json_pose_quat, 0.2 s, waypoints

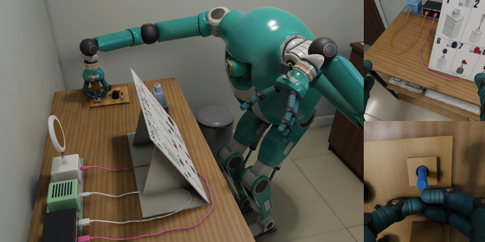R 645 -349 809, 1 0 -100, 96 -29 1, 0, tips 0 -10 129, 12 5 130, -12 7 130. L 393 434 1056, 79 4 -61, 3 -100 -3, 126, tips 0 75 145, 12 -74 147, -12 -74 147. Base. Camera 932 1006 1542, -39 -74 -55, -88 47 -2
{"right": {"position": [0.645, -0.349, 0.809], "rotation": [0.002, 0.802, 0.598, 0.004], "gripper": 0.000, "thumb": [0.000, -0.010, 0.129], "index": [0.012, 0.005, 0.130], "middle": [-0.012, 0.007, 0.130]}, "left": {"position": [0.393, 0.434, 1.056], "rotation": [0.019, -0.896, -0.006, -0.443], "gripper": 0.126, "thumb": [0.000, 0.075, 0.145], "index": [0.012, -0.074, 0.147], "middle": [-0.012, -0.074, 0.147]}, "base": [0.000, 0.000, 0.000]}

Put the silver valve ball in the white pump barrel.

{"right": {"position": [0.645, -0.349, 0.810], "rotation": [0.001, 0.802, 0.597, 0.004], "thumb": [0.000, -0.009, 0.128], "index": [0.012, 0.004, 0.130], "middle": [-0.012, 0.006, 0.130]}}
